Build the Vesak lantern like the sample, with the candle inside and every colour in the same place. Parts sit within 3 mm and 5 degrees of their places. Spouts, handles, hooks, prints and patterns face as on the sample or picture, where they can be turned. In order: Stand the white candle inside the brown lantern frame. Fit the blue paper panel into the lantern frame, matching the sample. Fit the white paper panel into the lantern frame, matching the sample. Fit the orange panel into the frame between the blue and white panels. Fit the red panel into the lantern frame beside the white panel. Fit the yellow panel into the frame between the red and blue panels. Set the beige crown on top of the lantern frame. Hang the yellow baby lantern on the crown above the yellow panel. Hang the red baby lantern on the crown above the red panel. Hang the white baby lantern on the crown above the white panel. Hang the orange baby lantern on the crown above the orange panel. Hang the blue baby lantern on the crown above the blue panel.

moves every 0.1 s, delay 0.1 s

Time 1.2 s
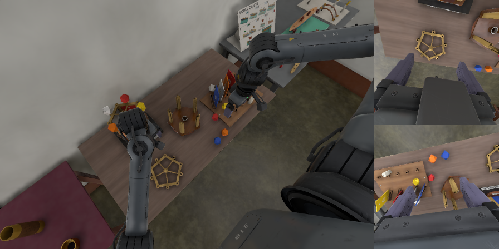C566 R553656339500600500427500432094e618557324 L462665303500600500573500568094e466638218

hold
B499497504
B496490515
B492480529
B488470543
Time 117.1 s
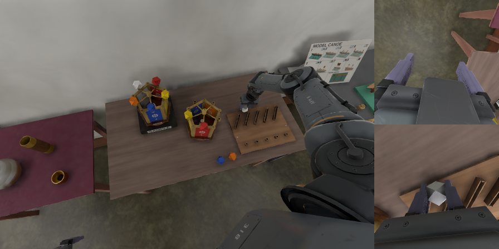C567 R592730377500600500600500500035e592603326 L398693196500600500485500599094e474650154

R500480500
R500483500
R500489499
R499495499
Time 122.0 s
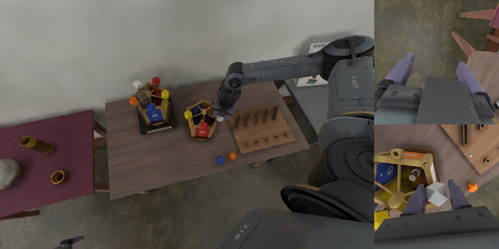C567 R544691342500600500593500462048e604580328 L398693196500600500485500599094e474650154

R500491500
R500483500
R500475501
R500474500
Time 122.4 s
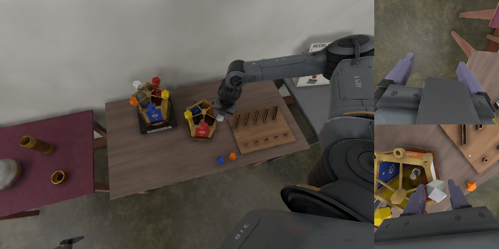C567 R544686342500600500593500462048e606578328 L398693196500600500485500599094e474650154

R500480500
R500489500
R500496500
hold
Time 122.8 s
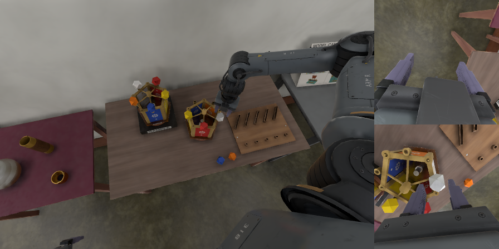C567 R544678342500600500593500462048e608576327 L398693196500600500485500599094e474650154

hold
B500501499
B503507493
B507518482
B512531469
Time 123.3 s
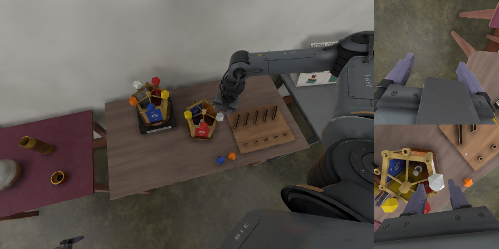C567 R544678341500600500592500461048e607576324 L397693197500600500486500599094e470650154

B517543459
B521551451
B523555446
B524555445
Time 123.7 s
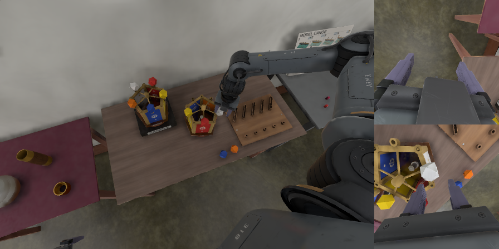C566 R540678341500600500591500458048e602576321 L387692203499600500490500599094e456650157

B523553447
B520547452
B516539461
B512528472
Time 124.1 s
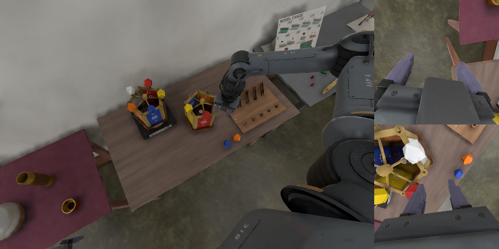C566 R542680342500600500591500459048e606578324 L391694202499600500489500599094e463652158

B507516484
hold
hold
hold
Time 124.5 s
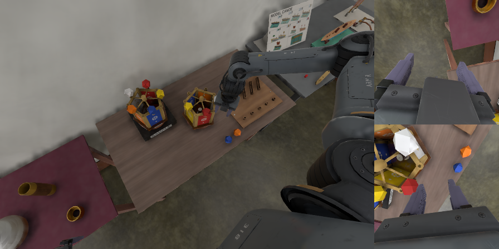C567 R546681342500600500593500462048e610579328 L400696197500600500485500599094e476653155

hold
hold
hold
hold
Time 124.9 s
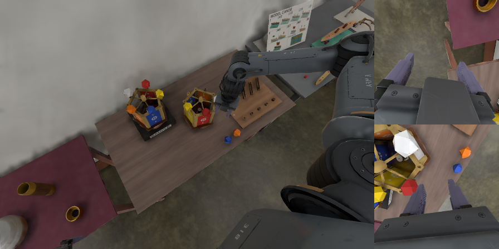C567 R546681342500600500593500462048e610579327 L400696197500600500485500599094e476653154

R503504499500499500506
R508510498500498500500
R516519497500496500500
R523527495500494500500
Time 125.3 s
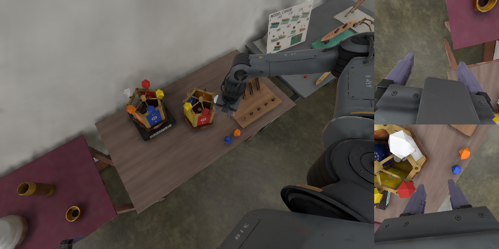C567 R550686341500600500594500465048e611580326 L400696197500600500485500599094e476653154

R528532494500494500500
R530535494500493500500
R530536494500492500500
R531537494500492500500
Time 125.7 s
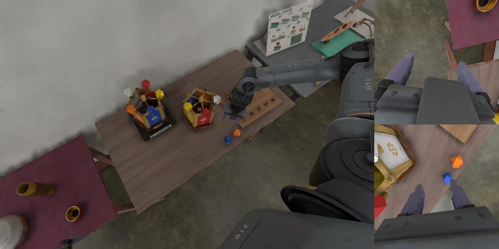C567 R562701339501600500597499476054e615582324 L400696197500600500485500599094e476653155

R531537494500492501500
R530536494500493501500
R526534495501494500500
R519532496501495500500
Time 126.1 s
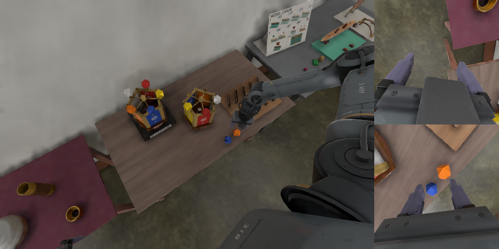C567 R575717336500600500599500486054e616586322 L400696197500600500485500599094e476653154

R511525497
R504516499500499500500
R501507500
hold
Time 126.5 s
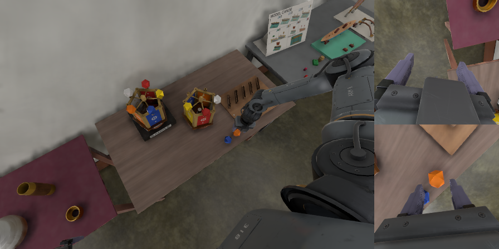C567 R578725336500600500599500489054e614590323 L400696197500600500485500599094e476653154

hold
hold
R499505501
R499510501
R500514500e490508504
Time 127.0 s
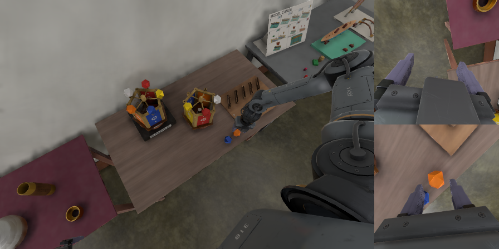C567 R578726336500600500599500489054e612591323 L400696197500600500485500599094e476653154

R500517500
R499518501
R500518500
R500515500
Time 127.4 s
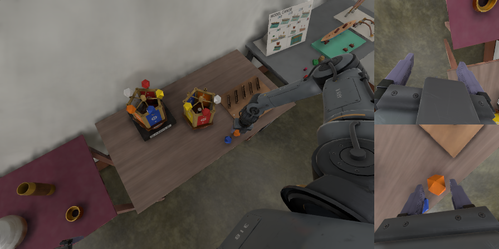C567 R578734336500600500599500489054e608596324 L400696197500600500485500599094e475653154

R500511500
R500506500
hold
hold
